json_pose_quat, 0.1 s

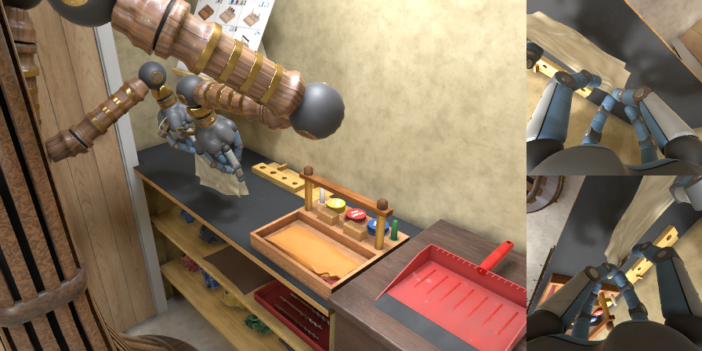R 472 -13 962, 37 6 -93, 92 -17 36, 0, tips 0 -7 180, 58 0 185, 1 10 177, -54 0 187. L 471 194 961, 36 -3 -93, -92 13 -36, 0, tips 0 9 178, 45 0 179, 0 -10 180, -45 0 179. Base. Camera -172 -1010 1531, 54 71 -46, 78 -63 -5
{"right": {"position": [0.472, -0.013, 0.962], "rotation": [0.101, 0.746, 0.638, 0.163], "gripper": 0.000, "thumb": [0.000, -0.007, 0.180], "index": [0.058, 0.000, 0.185], "middle": [0.001, 0.010, 0.177], "ring": [-0.054, 0.000, 0.187]}, "left": {"position": [0.471, 0.194, 0.961], "rotation": [0.127, -0.647, 0.740, -0.134], "gripper": 0.000, "thumb": [0.000, 0.009, 0.178], "index": [0.045, 0.000, 0.179], "middle": [0.000, -0.010, 0.180], "ring": [-0.045, 0.000, 0.179]}, "base": [0.000, 0.000, 0.000]}

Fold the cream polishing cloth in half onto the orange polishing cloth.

{"right": {"position": [0.481, -0.036, 0.982], "rotation": [0.117, 0.742, 0.636, 0.177], "thumb": [0.000, 0.010, 0.169], "index": [0.056, 0.000, 0.185], "middle": [0.000, -0.008, 0.165], "ring": [-0.045, 0.000, 0.185]}, "left": {"position": [0.480, 0.171, 0.981], "rotation": [0.147, -0.643, 0.737, -0.149], "gripper": 0.001, "thumb": [0.000, -0.004, 0.170], "middle": [0.000, 0.013, 0.164]}}
